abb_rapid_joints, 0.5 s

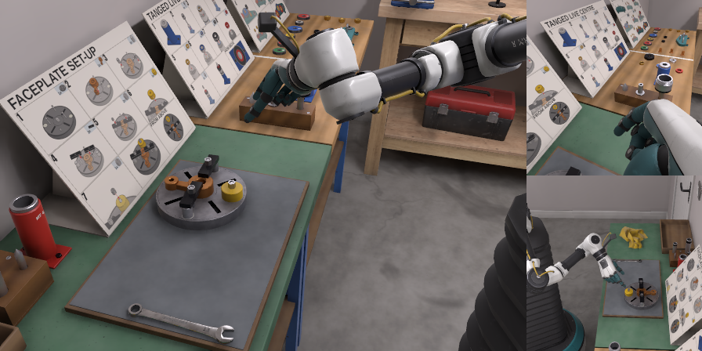R joints -13 60 123 6 -100 145, 382 -532 210, 58 -22 -79, -35 -94 1, 48, tips 15 4 124, 15 89 125, 6 44 74, -10 41 66, -21 39 60. Torso joints 428. Base. Camera 520 268 633, -15 -80 -58, -98 19 0
MoveAbsJ [-13.2,60.0,122.9,6.0,-99.9,144.8], vmax, fine, tool0;
g_MoveTo 47.6;
Set_thumb [15.1,3.9,124.1];
Set_index [15.1,89.3,125.4];
Set_middle [6.0,43.8,74.0];
Set_ring [-9.8,40.7,65.8];
Set_little [-20.9,38.9,59.9];
Set_torso [427.7];
Set_base [0.0,0.0,0.0];

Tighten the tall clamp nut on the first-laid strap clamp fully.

MoveAbsJ [-15.7,63.7,123.8,8.5,-99.2,149.1], vmax, fine, tool0;
g_MoveTo 48.0;
Set_thumb [15.0,4.0,124.1];
Set_index [15.1,89.2,125.4];
Set_middle [5.8,43.9,73.5];
Set_little [-20.6,39.0,60.0];
